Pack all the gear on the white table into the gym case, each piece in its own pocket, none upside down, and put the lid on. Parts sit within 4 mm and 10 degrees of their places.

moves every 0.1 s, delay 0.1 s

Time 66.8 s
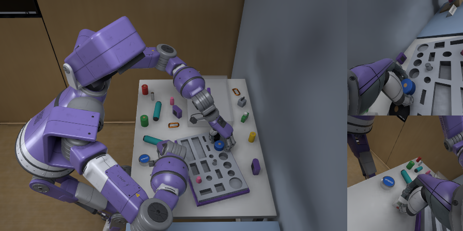C549 R486775430500600500473500596012t515531624i524559625m506557625r490540560e481707337 L545773448498600498413499549049t515486625i523422626m506422625r490460566e486720527

R509479498500507500500 L503479504500496500500
R517478496500514500500 L507477510500491500500i500499500m500499501e503487503
R522481495500518500500t500511497r500501498 L511480515501487500500t500504500i500495500m500495501
R523486495500518500500 L513488517501484500500m500495500
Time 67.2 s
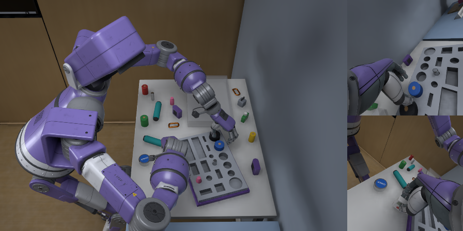C549 R491766428500600500488500599012t515531624i524559625m506557625r490541558e480702335 L547764452499600498409499541049t515486625i524421626m506421625r490460566e487716528

R523491494500518500500 L514493519500482500500
R524493494500519500500r500501499 L515496519500482500500
R524494494500519500500 L515497519500482500500
R523494494500519500500 L514498519501483500500
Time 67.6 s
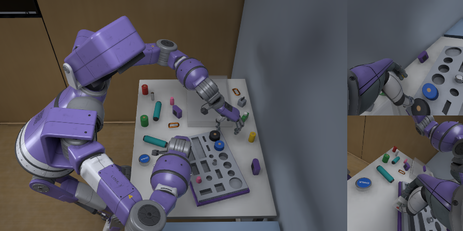C549 R501762426500600500517500599012t515531624i524559625m506557625r490543556e478700332 L553761460499600498401499515057t515489625i524417626m506417625r490460566e487715528

R523495495500519500500 L514498519501483500500
R523496495500519499500 L515498519501482500500
R523497494500519499500 L515499520501482499500e504497496
R523497494500519500500 L514500519500482499500e504496496
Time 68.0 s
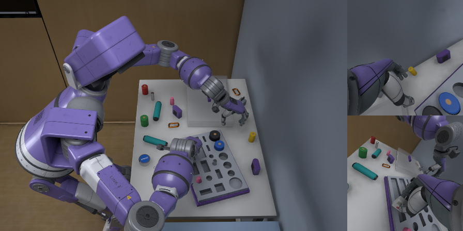C549 R512760423500600500544500590012t515531624i524559625m506557625r490543556e477700332 L560760468499600499401499488057t515489625i524417626m506417625r490460566e489715526

R523498494500519500500 L514500519500482500500
R523498495500519500500 L515500519501483500500
R523498495500519500500e506499505 L515501519501483500500
R524498495499519500500 L515501520501482500500
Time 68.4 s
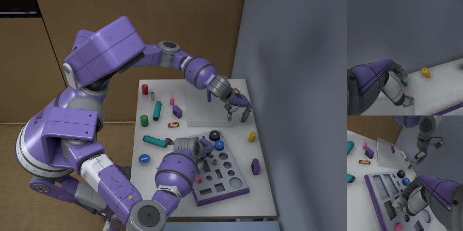C549 R522759421499600500568500573012t515531624i524559625m506557625r490543556e478701333 L566760477499600499408499462057t515489625i524417626m506417625r490460566e490713524

R524499494499519499500 L514502519501482500500
R523500494500519499500 L514503519500482499500
R522502494500519500500 L515503519500483499500
R522504495500518500500 L515504519501483500500
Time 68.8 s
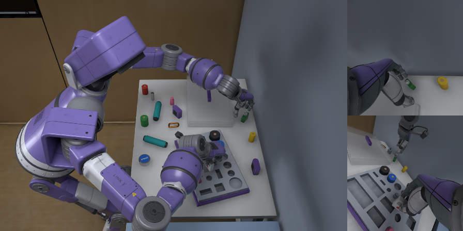C549 R532758418500600500586500550012t515531624i524559625m506557625r490543556e481701336 L572761485500600499421499438057t515489625i524417626m506417625r490460566e493713519

R521506495500517500500 L514507518501483500500
R517509496500514500500 L513510517501484500500
R511511497500509499500 L510512513501488499500
R505512499500504499500 L506514507500493499500
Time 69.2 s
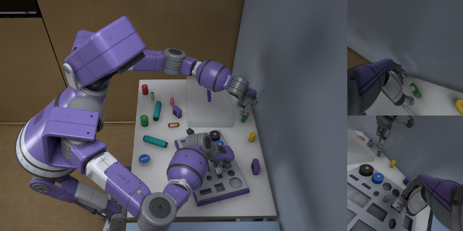C549 R540762416499600500596501529012t515531624i524559625m506557625r490543556e484704340 L578765493499600500439500421057t515489625i524417626m506417625r490460566e496713511

R501509500 L502511503
hold
hold
hold
hold
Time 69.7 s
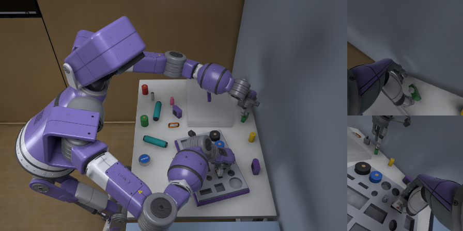C549 R541765416500600500596500527012t515531624i524559625m506557625r490543556e485706341 L579768494500600500442500419057t515489625i524417626m506417625r490460566e497715508

R500501500499499500500 L500501500
R500501499499497499500e500496499 L500503500
R501501499499495499500 L500505500
R501502499 L500506500500501500500
R500504500 L500506500
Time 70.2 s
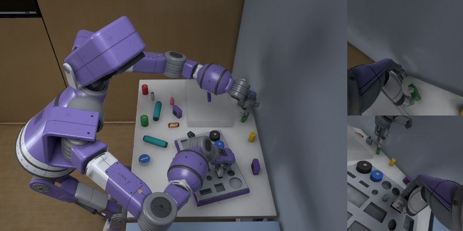C549 R541765416501600499595499531012t515531624i524559625m506557625r490543556e485705341 L579769495500600500442500419057t515489625i524417626m506417625r490460566e497715508

R500504500 L500506500
R500505500 L500506500
R500505500 L500505500
R500505500 L500505500
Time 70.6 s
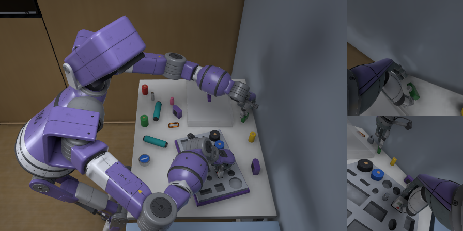C549 R541767416501600499595499532012t515531624i524559625m506557625r490543556e485706341 L579772495500600500441500419057t515489625i524417626m506417625r490460566e496716508

R500505500 L500505500
R500505500 L500506500
R500505500 L500506500
R500505500 L500506500
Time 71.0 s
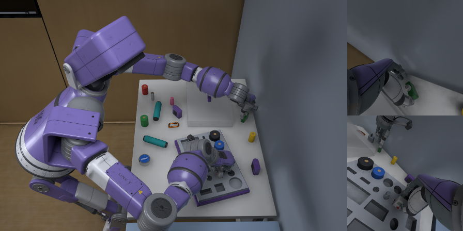C549 R541769416501600499595499532012t515531624i524559625m506557625r490543556e484707341 L579774495500600500441500419057t515489625i524417626m506417625r490460566e496717507

R500504500 L500505500
R500505500 L500505500t500495500i500503500m500504500
R500505500 L500506500t500494500i500504500m500505500
R500505500t500507498i499497499m500496498 L500505500i500504500m500505500e501499499
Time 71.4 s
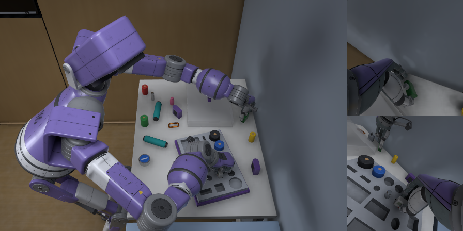C549 R541771416501600499595499532012t515531624i524559625m506557625r490543556e484709341 L579777494500600500441500419056t515489625i524417626m506417625r490460566e496718506

R500505500t500502500i500499500m500499500 Lt500495500i500505500m500505500e501498500
R500504500t500499500i500501500m500501500 Lt500496500i500505500m500505500
R500502500t500499500i500502500m500502500 Lt500496500i500506500m500505500
Rt500498500i500502500m500502500 Lt500496500i500506500m500505500
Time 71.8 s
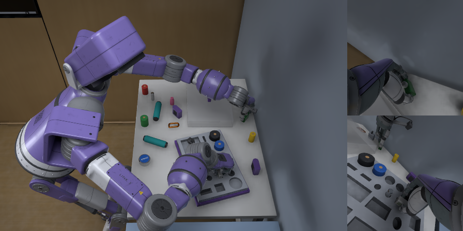C549 R541773416501600499595499532014t515530625i524559625m506558626r490543556e484710342 L579778494500600500441500419044t515482625i524423626m506424625r490460566e496718506

Rt500498500i500503500m500503500 Lt500501500i500503500m499500500
Rt500496500i500504500m500504500 Lt501495499i500502499m500501499
Rt500498500i500504500m500506500r500499503 L500501500t501490498i500504499m500503499r500500498
Rt500499500i500503500r500498506 Lt501486498i499505499m500505499r500500497
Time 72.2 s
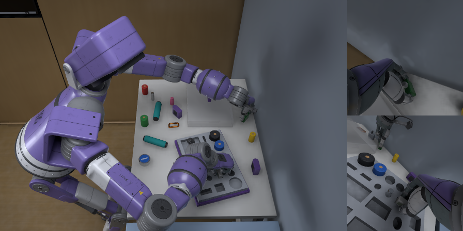C549 R541774416501600499595499532019t515528624i524562625m506561625r490543556e484710342 L579778494500600500441500419042t515483625i524426626m506426625r490460566e496718506

R500497500t500501500i500502500r500497507 L500497500t501488498i499506499m500505499
R500490500r500499506 L499488499t501488498i499507499m500506499r500500497
R499480497r500500504 L497479494500501500500r500500497
R495470489500501500500r500500503e494483487 L490473481500504500500
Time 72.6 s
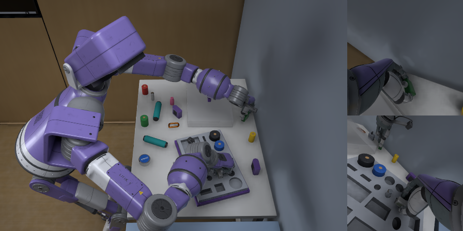C549 R542772416501600499595499532024t515527624i524566625m506566625r490540563e484709341 L579776494500600500441500419039t515480624i524426626m506426625r490460563e496717507

R490465479500503500500e488479481 L483471467500506500500r500500497
R486469468500504500500e478482474 L478477459500508500500
R483475461501505500500e470485471 L476484454500509501500
R482479457500506501500e465486470 L475490452500509501500r500499498e503499492
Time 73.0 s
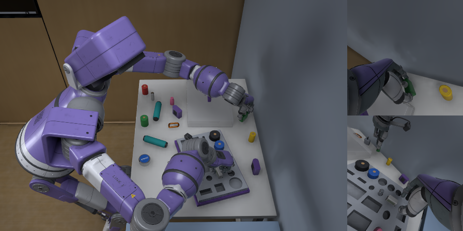C549 R538758407502600499596499528024t515527624i524566625m506566625r490540566e478701333 L573765482501600500434500424039t515480624i524426626m506426625r490460559e496715510

R481482456500506501500e462487473 L474493451500509500500e503500489
R481485456500506501500e459487474 L474495453500509501500
R481485455500506501500 L474496452500510501500r500499499
R481486455500506501500 L475497452500510500500
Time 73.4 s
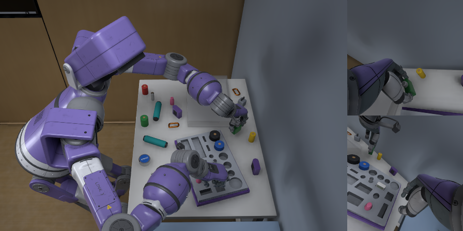C549 R529750388501600499598499519024t515527624i524566625m506566625r490540566e461695321 L561761461500600500425500434039t515480624i524426626m506426625r490459557e497716505

R481486454500507500500 L475497451500510500500
R481487455500507500500 L475497452500509501500r500499499e503500474
R481487455500506501500 L474496451500509501500e503498472
R481487456500506501500 L474496451500510500500e502499470
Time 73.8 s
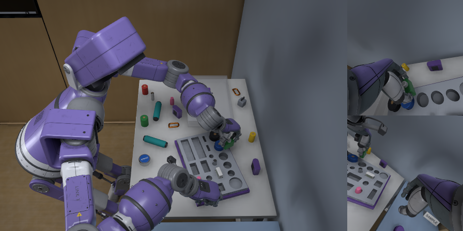C549 R521744368501600500600499509024t515527624i524566625m506566625r490540566e441692314 L550760440500600500416500446039t515480624i524426626m506426625r490458556e498718495

R483489461500505501500 L475498452500510500500e500501469
R488492471500504500500 L475499452499509500500e499501467
R493495482500503500500 L475501453499509501500e500494467
R497497492 L475504453500510501500e501484467
